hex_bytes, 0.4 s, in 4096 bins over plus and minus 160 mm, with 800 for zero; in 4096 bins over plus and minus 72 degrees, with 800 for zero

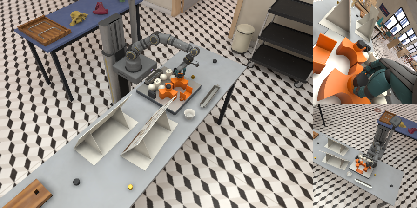R 190 1200 1346, 0 100 0, -94 0 -35, 32, tips 14 17 105, 20 61 105, 5 61 105. Base. Camera 1334, 0 75 66, 100 -1 0

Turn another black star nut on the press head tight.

80080080080080180A91680873582980786C80D80486F816800800800
